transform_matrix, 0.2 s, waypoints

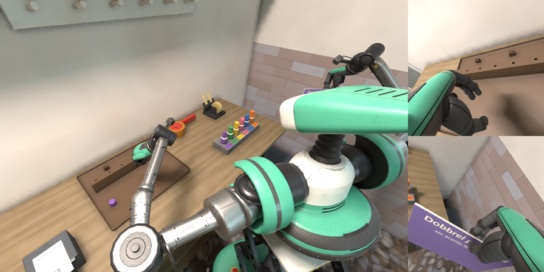R 395 -394 342, 0 0 -100, 94 -33 0, 0, tips 15 39 124, 24 51 125, 7 53 125, -10 43 56, -22 42 51. L 406 470 147, 9 -4 -100, -54 -84 -2, 39, tips 15 -19 124, 24 -74 125, 7 -73 125, -10 -40 66, -21 -39 59. Base. Camera -159 440 717, 72 -27 -63, -34 -94 2
right matrix: 0.335 0.942 0.002 0.395 0.942 -0.335 -0.001 -0.394 -0.001 0.002 -1.000 0.342; gripper: 0.000; thumb: 0.015 0.039 0.124; index: 0.024 0.051 0.125; middle: 0.007 0.053 0.125; ring: -0.010 0.043 0.056; little: -0.022 0.042 0.051
left matrix: 0.838 -0.538 0.088 0.406 -0.537 -0.843 -0.037 0.470 0.094 -0.016 -0.995 0.147; gripper: 0.039; thumb: 0.015 -0.019 0.124; index: 0.024 -0.074 0.125; middle: 0.007 -0.073 0.125; ring: -0.010 -0.040 0.066; little: -0.021 -0.039 0.059
base: 0.000 0.000 0.000

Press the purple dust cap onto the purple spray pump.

right matrix: 0.335 0.942 0.002 0.395 0.942 -0.335 -0.002 -0.394 -0.001 0.002 -1.000 0.343; thumb: 0.018 0.060 0.115; index: 0.021 0.041 0.121; middle: 0.005 0.044 0.121; little: -0.021 0.042 0.051
left matrix: 0.887 -0.455 0.077 0.390 -0.455 -0.890 -0.018 0.523 0.077 -0.019 -0.997 0.140
